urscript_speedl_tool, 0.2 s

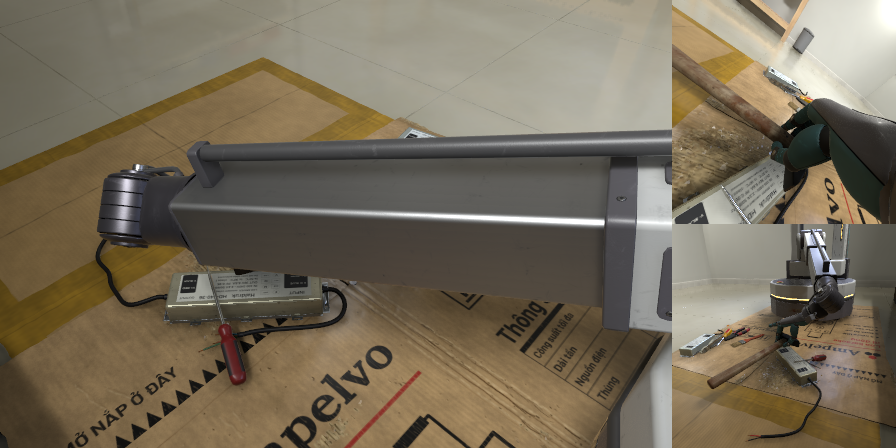R -119 550 545, 10 98 20, 78 -20 59, 18, tips 22 45 119, 22 81 124, 2 74 129, -16 146 87, -37 119 84. Camera 655, 0 68 73, 100 0 0

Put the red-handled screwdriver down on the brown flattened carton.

speedl(in_tool([0.001, 0.002, -0.008, 0.00, 0.00, 0.00]), a=5)
rq_move(248)
set_thumb([0.000, 0.000, 0.000])
set_index([0.000, 0.000, 0.000])
set_middle([0.000, 0.000, 0.000])
set_ring([0.000, 0.000, 0.000])
set_little([0.000, 0.000, 0.000])
